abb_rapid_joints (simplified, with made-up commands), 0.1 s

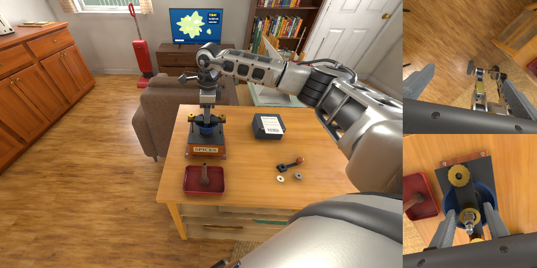R joints 75 45 -74 84 -101 94 -23, 508 -258 182, 0 0 -100, 87 -49 0, 44. L joints -25 136 38 94 131 -90 30, 417 288 426, 0 0 -100, 0 -100 0, 110. Torso joints 453. Base. Head -27 46. Camera 112 -36 547, 62 -31 -72, -45 -89 0
T_ROB_R: MoveAbsJ [75.3,44.8,-74.5,84.2,-101.0,94.1,-22.8], v10, fine, tool0;
T_ROB_R: g_MoveTo 44.3;
T_ROB_L: MoveAbsJ [-25.3,136.3,38.3,94.4,131.1,-90.0,29.9], v10, fine, tool0;
T_ROB_L: g_MoveTo 110.0;
Set_torso [452.5];
Set_base [0.0,0.0,0.0];
Set_head [-26.6,45.7];

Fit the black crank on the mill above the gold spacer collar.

T_ROB_R: MoveAbsJ [77.4,44.9,-73.6,84.7,-99.8,96.5,-22.5], v100, fine, tool0;
Set_base [-0.2,0.0,0.0];
